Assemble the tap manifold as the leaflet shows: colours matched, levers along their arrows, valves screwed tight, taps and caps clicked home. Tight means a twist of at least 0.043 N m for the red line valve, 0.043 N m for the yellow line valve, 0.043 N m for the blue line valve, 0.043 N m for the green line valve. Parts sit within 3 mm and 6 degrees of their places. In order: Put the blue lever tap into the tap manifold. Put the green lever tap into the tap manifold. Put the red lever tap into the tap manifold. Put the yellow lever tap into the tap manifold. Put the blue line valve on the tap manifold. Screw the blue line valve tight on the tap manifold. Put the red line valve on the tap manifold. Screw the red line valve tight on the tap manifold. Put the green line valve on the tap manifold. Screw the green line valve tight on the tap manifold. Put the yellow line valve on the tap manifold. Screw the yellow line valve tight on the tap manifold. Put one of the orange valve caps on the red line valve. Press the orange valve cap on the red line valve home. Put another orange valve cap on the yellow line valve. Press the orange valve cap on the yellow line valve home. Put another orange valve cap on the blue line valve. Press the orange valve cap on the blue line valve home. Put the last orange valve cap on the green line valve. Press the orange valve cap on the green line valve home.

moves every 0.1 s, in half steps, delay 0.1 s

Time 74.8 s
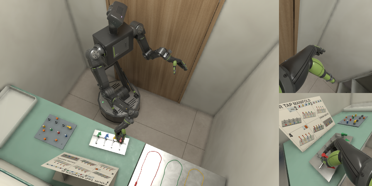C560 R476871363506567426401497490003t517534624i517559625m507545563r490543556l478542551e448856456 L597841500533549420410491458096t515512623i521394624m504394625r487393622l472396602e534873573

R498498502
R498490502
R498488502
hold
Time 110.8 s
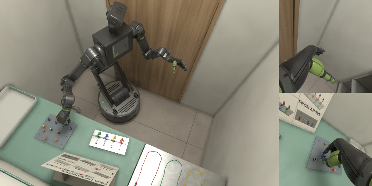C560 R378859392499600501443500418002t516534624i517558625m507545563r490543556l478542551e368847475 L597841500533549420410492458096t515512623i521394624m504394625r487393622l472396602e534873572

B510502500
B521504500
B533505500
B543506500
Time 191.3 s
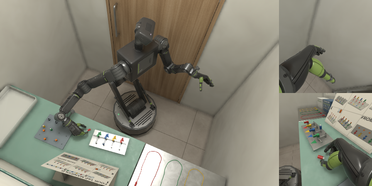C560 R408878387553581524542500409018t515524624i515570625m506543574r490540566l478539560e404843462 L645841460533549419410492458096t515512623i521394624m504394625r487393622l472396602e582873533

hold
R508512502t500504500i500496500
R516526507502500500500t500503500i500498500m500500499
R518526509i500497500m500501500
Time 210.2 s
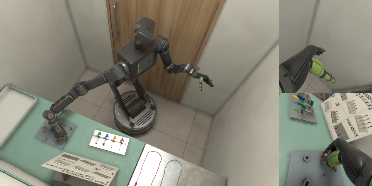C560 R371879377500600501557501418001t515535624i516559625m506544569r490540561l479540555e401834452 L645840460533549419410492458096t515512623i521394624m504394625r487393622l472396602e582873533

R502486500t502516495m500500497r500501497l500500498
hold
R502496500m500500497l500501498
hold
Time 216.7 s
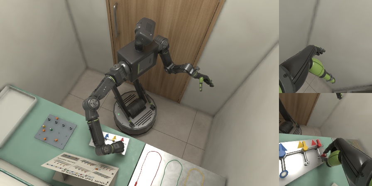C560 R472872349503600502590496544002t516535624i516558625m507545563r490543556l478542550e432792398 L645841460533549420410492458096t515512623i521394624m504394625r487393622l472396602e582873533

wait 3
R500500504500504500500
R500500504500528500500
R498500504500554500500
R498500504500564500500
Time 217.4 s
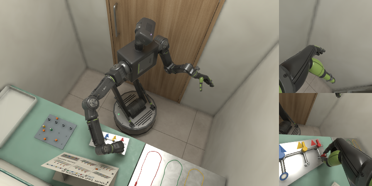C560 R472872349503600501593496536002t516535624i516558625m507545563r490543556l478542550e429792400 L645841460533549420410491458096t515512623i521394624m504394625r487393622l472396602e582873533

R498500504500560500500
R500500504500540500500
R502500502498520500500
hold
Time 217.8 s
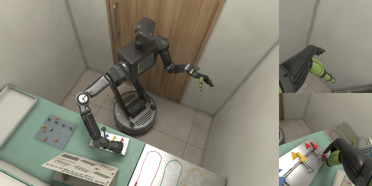C560 R472872350504600500600496497001t516536624i516559625m507545563r490543556l478542550e415801410 L645841460533549419410492458096t515512623i521394624m504394625r487393622l472396602e582873533

R502500502500502500500
hold
hold
R500496502500500504500t500513496i502488496
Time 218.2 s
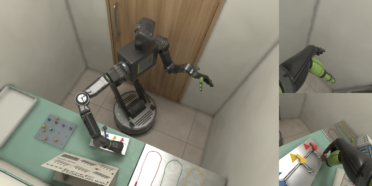C560 R472872350504600500600496494001t516535624i516558625m507545563r490543556l478542550e414803412 L645841460533549419410492458096t515512623i521394624m504394625r487393622l472396602e582873533

R502492502500500508500t500504499i501496499
R502494502t500499500i500501500
Rt500497500i499503500
R500496504t500496500i499505500
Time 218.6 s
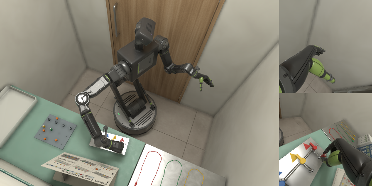C560 R472872350500600500600500493003t516533625i516559625m507545563r490543556l478542550e414802411 L645841460533549420410492458096t515512623i521394624m504394625r487393622l472396602e582873533

Rt499493500i499507500m500499505r500500503l500498504
Rm500499504r500499504l500499503
Rt499497500i500503500m500499508r500498507l501498505
Rr500499504l501499502
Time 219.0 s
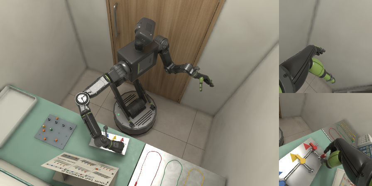C560 R472872350500600500600500494013t515527625i515566625m507544566r490542559l478541553e414803411 L645841460533549420410491458096t515512623i521394624m504394625r487393622l472396602e582873533

Rm500501504r500501503l500500502
Rm500500502r500500502l500500502
Rm500500502r500500502
hold
Rm499500502r500499501l500500502e500504502
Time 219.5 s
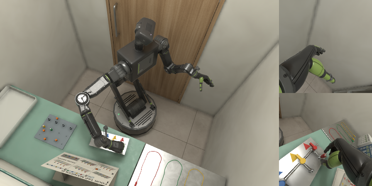C560 R472872350500600500600500494014t515526625i515567625m507543572r490541564l478540557e414803411 L645841460533549420410492458096t515512623i521394624m504394625r487393622l472396602e582873533

Rr500499501e502508502
Rl501500501e500524502
R500496502500500502500r500500501l501500501e498552510 Le500498498
R498496502e500574512
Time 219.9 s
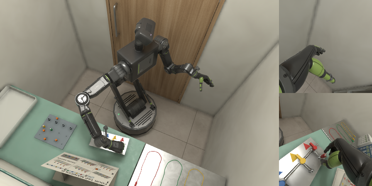C560 R472872350500600500600500494014t515526625i515567625m506543574r490540565l478540559e414804412 L645841460533549420410492458096t515512623i521394624m504394625r487393622l472396602e582874532

Re506582512
hold
hold
hold
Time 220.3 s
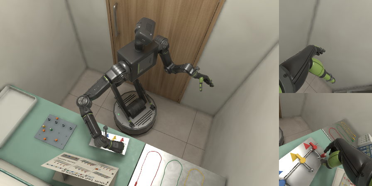C560 R472872350500600501600500494014t515526625i515567625m506543574r490541566l479540559e414816414 L645841460533549420410492458096t515512623i521394624m504394625r487393622l472396602e582873533

R502498504
R504500504498496500500
R504500504500480500500e514514490
R500498504500460500500
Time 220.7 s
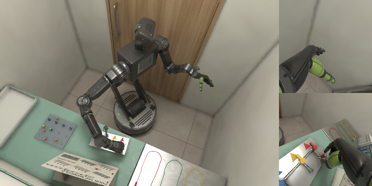C560 R472872350500600500600500495014t515526625i515567625m506543574r490541566l479540559e415816414 L645841460533549420410491458096t515512623i521394624m504394625r487393622l472396602e582873533

R500496502500450498500
R500496502500450500500
R502496504500464500500
R502496504500480500500
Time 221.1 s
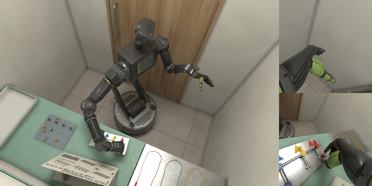C560 R473872350500600500596500528014t515526625i515567625m506543574r490541566l479540559e423823408 L645841460533549420410492458096t515512623i521394624m504394625r487393622l472396602e582873533

R500496504500492502500
hold
R500498504500500500500
hold
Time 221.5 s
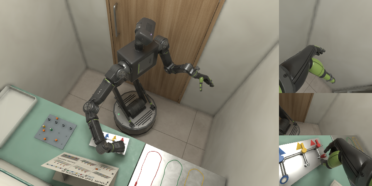C560 R473872350500600500593500537014t515526625i515567625m506543574r490541566l479540559e425824407 L645841460533549420410492458096t515512623i521394624m504394625r487393622l472396602e582874533

hold
hold
Rt500507500i500495500
hold
Ri500495500
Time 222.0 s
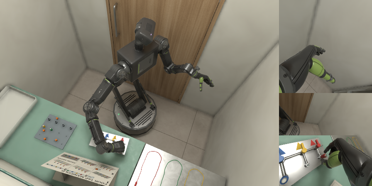C560 R473872350500600500593500536009t515530625i515565626m506543574r490541566l479540559e425824407 L645841460533549420410492458096t515512623i521394624m504394625r487393622l472396602e582874533

Rt500506500i500494500
Rt500501499i500495500
Ri501494500
R500496504t500505499i500497499
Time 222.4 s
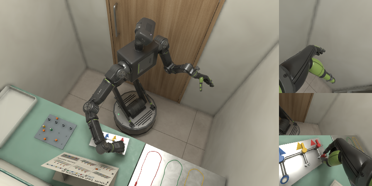C560 R473872350500600500593500536004t515532625i516559626m506543574r490541566l479540559e425824407 L645841460533549420410492458096t515512623i521394624m504394625r487393622l472396602e582874533

Rt501512497i501492497m500500499r500500499l500500499
Rt502519495i502487495m501500497r500500497l500500497
Rt502521493i503483493
Rm500500497r500500497
Rt502519493m500500497r500500497l501501498
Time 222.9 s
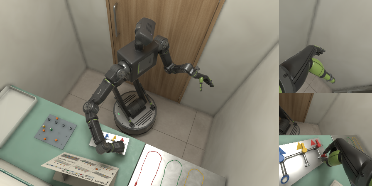C560 R473872350500600500593500536001t515535625i516558625m507543571r490540563l478540557e425824407 L645841460533549420410492458096t515512623i521394624m504394625r487393622l472396602e582874533

Rt502518494i503484494m500500497l501501498
Rt502513496i502489496m500500497r500500497l501501498
Rt501509497i501493497m500500497l500500498
Rm500500497r500501497l500500498
Rm500500497l500500498
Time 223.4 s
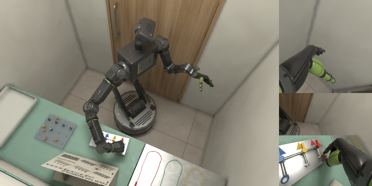C560 R473872350500600500593500536002t515534625i516558625m507544567r490540559l479541554e425824407 L645841460533549420410492458096t515512623i521394624m504394625r487393622l472396602e582874533

Ri501492498r500501498l500501498
hold
R500496504500504500500m500501498r500501499
R500496504500520500500e478480511
R500496504498534500500
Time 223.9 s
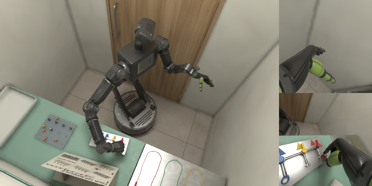C560 R473872350500600501594500534002t515534625i516558626m507544564r490542557l478542552e425824407 L645841460533549420410492458096t515512623i521394624m504394625r487393622l472396602e582874533

R500496504498540500500
R500496504500542500500t503511497i502491497
R502498502500542498500t504513496i502489496r499501499e469464519
R502498502500542500500t504515496i502487496e473494527
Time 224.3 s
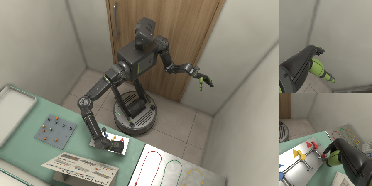C560 R472872350500600500600500504002t514534624i516558626m507545563r490542557l478542551e417816411 L645841460533549420410492458096t515512623i521394624m504394625r487393622l472396602e582873533

R502496504500544500500t504517495i502486495e477526533
R500496502500546500500t504519494i502485494e481546539
R498496502498548500500t505520493i503484494
R498496502498558500500
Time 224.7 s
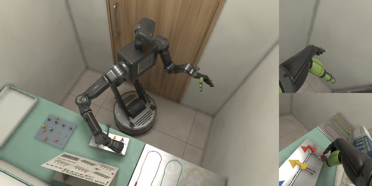C560 R473872350500600501596500471002t514534625i516557625m507545563r490543556l478542551e412818417 L645841460533549420410492458096t515512623i521394624m504394625r487393622l472396602e582873533

R500498502500572500500
R500498504500582500500e491540536
R500498502500588500500e503552528
R500498502500594500500
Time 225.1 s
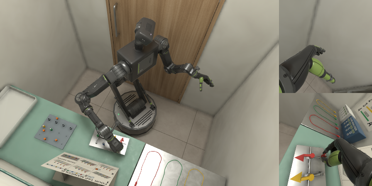C560 R472872350500600501568500426001t514535624i518558626m507545563r490543556l478542551e408825425 L645841460533549420410492458096t515512623i521394624m504394625r487393622l472396602e582873533

R500496502500596502500
R500496502498600502500
R498496500498602502500
R496496500498602500500e548512447
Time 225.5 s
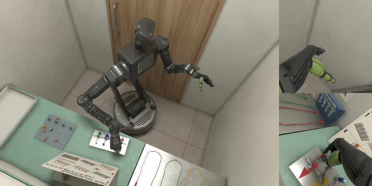C560 R472872350500600501503501400001t514535624i518558626m507545563r490543556l478542551e411830424 L645841460533549420410492458096t515512623i521394624m504394625r487393622l472396602e582873533

R494494500500602500500
R494494498500604500500
R496492498500590502500
R500492500500568502500e563516462
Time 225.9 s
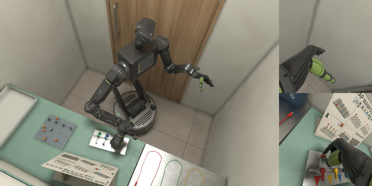C560 R472872350501600500435501424002t515534625i518557626m507545563r490543556l478542551e424836414 L645841460533549420410491458096t515512623i521394624m504394625r487393622l472396602e582874533

R502492500500554502500t506520493e526454453
R500492500500548502500e508414446
R496492500500540502500e505424460
R496492500500526500500e507454476
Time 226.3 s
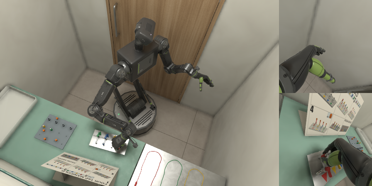C560 R472872350499600500411499455002t514534625i518557626m507545563r490543556l478542551e432830405 L645841460533549420410492458096t515512623i521394624m504394625r487393622l472396602e582874533

R496492500500512500500e502478490
R496492500500506500500e502490494
hold
hold
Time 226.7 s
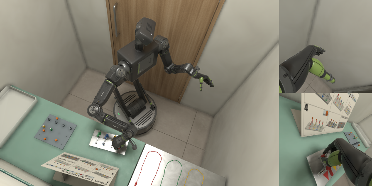C560 R472872350499600500407499463002t515534625i518557626m507545563r490543556l478542551e432824402 L645841460533549420410491458096t515512623i521394624m504394625r487393622l472396602e582873533

Rt507520493i501484493
hold
hold
R500492502t502510497i502492497
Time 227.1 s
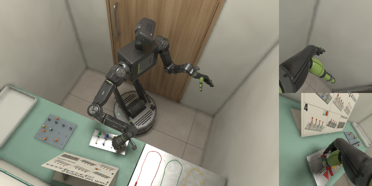C560 R472872350500600500407500463002t517534625i516557625m507545563r490543556l478542551e432824402 L645841460533549420410492458096t515512623i521394624m504394625r487393622l472396602e582874533

R500492504500500502500t498500500i501500500
R500494502t498498500i501502500e502492496
R500496502502492502500t498496500i500504500
R500498504502458500500t498492499i499508500m500500502r500499502l500499502
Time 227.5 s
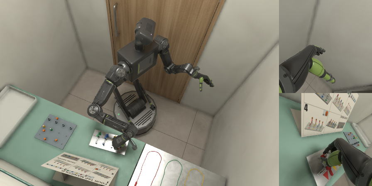C560 R472872350499600500407499463005t516532625i517559626m507545563r490543556l478542551e433824402 L645841460533549420410492458096t515512623i521394624m504394625r487393622l472396602e582874533

R500498504500422500500m500499505r500500504l500498504
R498496504500406500500t499497500m500499504r500499504l500499503
R500496504500402500500i499501500m500499507r501497504l501498503
R502498502500400500500r500498504l501498503
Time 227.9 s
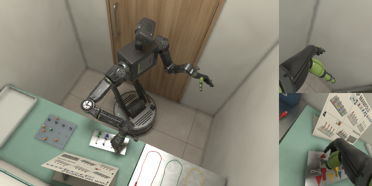C560 R472872350499600500441500420015t515525625i516567626m507544567r490542560l478540555e422814406 L645841460533549419410492458096t515512623i521394624m504394625r487393622l472396602e582874533

R502498502500400500500m500500505r500499505
R500496504502402500500
R500494504500406500500m499500502l501500501
R498494502500422498500
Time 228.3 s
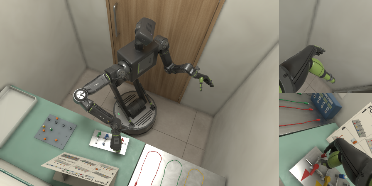C560 R472872350498600500509501400014t515526625i515567626m507543573r490540565l479538558e413794414 L645841460533549420410491458096t515512623i521394624m504394625r487393622l472396602e582874533

R498496500500440498500l500501501
R498496500500448498500
R500496500500452500500l500501501
R500496502498456500500
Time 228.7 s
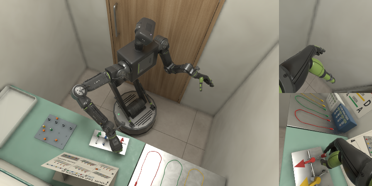C560 R472872350499600500552501415014t515526625i515567626m506543574r490540566l478539559e412785416 L645841460533549420410492458096t515512623i521394624m504394625r487393622l472396602e582874533

R500494502498458500500
R500494502500460500500
R502496502500458500500
R502496504500458500500
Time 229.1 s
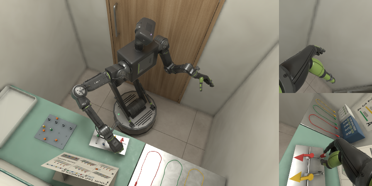C560 R471871350499600499573500431014t515526625i515567626m506543574r490540566l479539559e412785416 L645841460533549420410491458096t515512623i521394624m504394625r487393622l472396602e582873533

R502496504500446500500
R502496504500432500500
R502496502500420500500
R502496502500410500500
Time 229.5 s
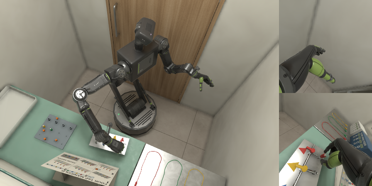C560 R472871350499600499596500472014t515526625i515567626m506543574r490540566l479539559e412794415 L645841460533549419410491458096t515512623i521394624m504394625r487393622l472396602e582874533

R500496502500406500500
R498498504500408502500
R498498504500422502500
R500498504500454502500
